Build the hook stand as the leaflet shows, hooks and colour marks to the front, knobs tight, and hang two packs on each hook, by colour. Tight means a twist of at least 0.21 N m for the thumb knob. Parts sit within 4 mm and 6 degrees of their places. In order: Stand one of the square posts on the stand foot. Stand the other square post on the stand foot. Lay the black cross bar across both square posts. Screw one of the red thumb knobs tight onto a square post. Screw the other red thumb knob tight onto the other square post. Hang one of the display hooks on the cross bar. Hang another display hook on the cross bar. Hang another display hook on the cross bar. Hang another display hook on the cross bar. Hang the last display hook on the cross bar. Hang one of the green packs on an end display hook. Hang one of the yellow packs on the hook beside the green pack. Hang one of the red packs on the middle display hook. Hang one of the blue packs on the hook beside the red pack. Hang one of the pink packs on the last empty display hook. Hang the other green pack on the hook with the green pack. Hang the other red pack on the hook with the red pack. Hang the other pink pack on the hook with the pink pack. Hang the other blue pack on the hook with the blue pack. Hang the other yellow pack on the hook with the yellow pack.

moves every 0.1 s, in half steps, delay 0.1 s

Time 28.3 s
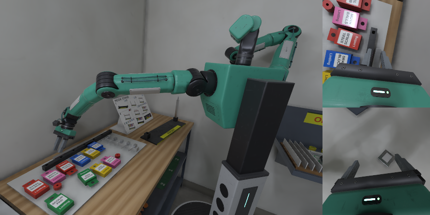C518 R656514543569557544433574508110e705447520 L365636425478585452408498539029e447538419

L467506468493504499500
L484500486
hold
hold
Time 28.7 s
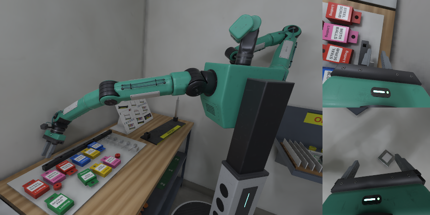C518 R656514543569557544433574508110e705447520 L359638420478583449409501541029e447543423

hold
L505508502499502503500
L507520505
L506526503
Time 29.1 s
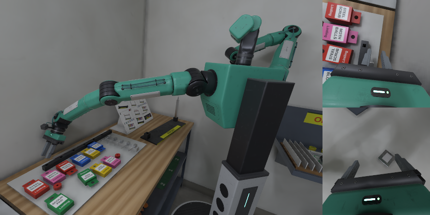C518 R656514543569557544433574508110e705447520 L359638420476583449409500542029e447543423

L504526500498500501500
L504524498
L506522499
L509510495
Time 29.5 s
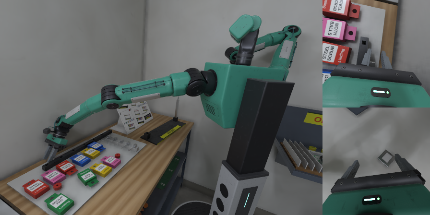C518 R656514543569557544433574508110e705447520 L359645420476582448409500542029e448550427

L512502493
L514496493
L517498493
hold
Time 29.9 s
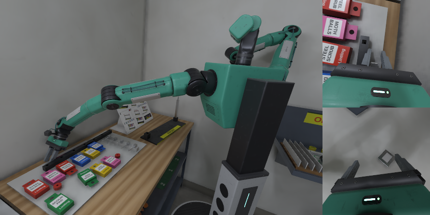C518 R656514543569557544433574508110e705447520 L362647419476582448409500542029e448547424

hold
hold
L504496512502500499500
L509496527
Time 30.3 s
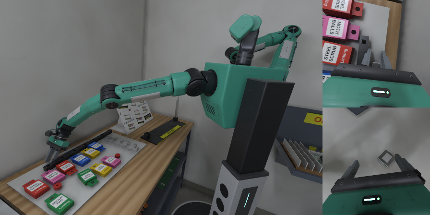C518 R656514543569557544433574508110e705447520 L362647419476582448409500542029e448547424

L517496541502500499500
L524496551
L528496553
L529498555
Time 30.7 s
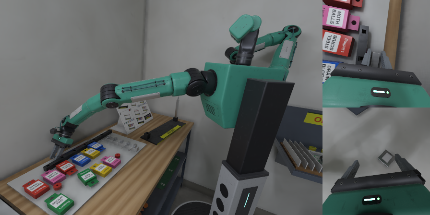C518 R656514543569557544433574508110e705447520 L365647428477583449409500542029e448546425

L528498553
L526498550
L520496539
L517496527
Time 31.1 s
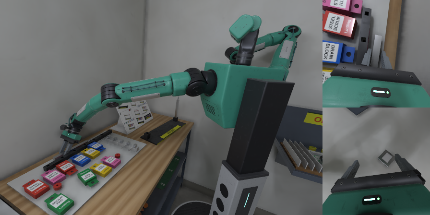C518 R656514543569557544433574508110e705447520 L370647440476583449409500542029e447546427

L509496513
hold
hold
L504498498
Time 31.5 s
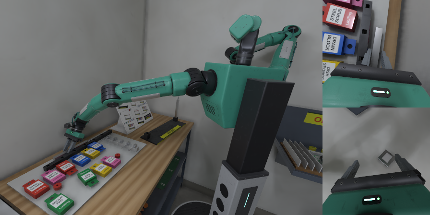C518 R656514543569557544433574508110e705447520 L372646444476583449409500542029e447547428

L504498498500500500471
hold
hold
hold
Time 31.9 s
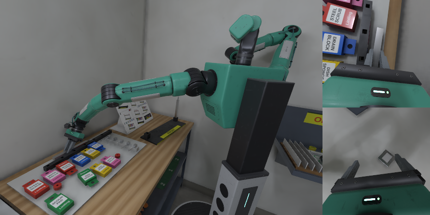C518 R656514543569557544433574508110e705447520 L372647444476583449409500542019e447547428

L502494499
L504478498
L506458499501498502500
L517440502505496502500
L534430509513494502500
